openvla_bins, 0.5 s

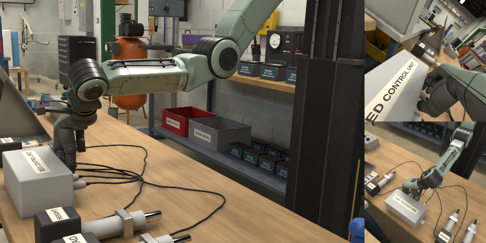R -280 111 1011, -3 97 23, -47 -22 86, 29, tips 20 32 149, 30 80 150, 8 80 150, -13 49 78. Base. Camera 397, 3 -97 -23

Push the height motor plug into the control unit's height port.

130 122 128 125 127 131 62 128 129 128 128 127 128 128 127 128 128 128 129 128 128 128
